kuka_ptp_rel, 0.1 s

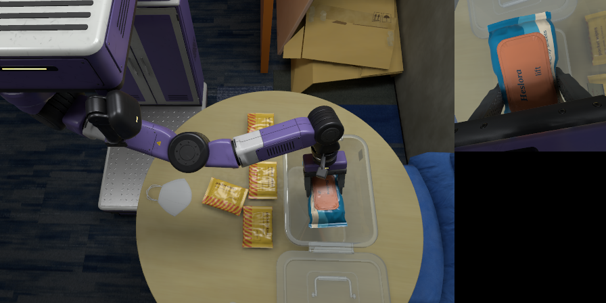R joints -67 80 -66 43 -138 96 100, 467 732 155, 37 14 -92, 7 -99 -12, 79. Torso joints 329. Camera 773 517 1209, -38 -7 -92, -3 100 -6

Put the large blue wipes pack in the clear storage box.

PTP_REL {A1 -0.65, A2 -1.15, A3 -0.51, A4 -1.86, A5 -0.11, A6 -2.01, A7 -0.25}
GRIP(75.8)
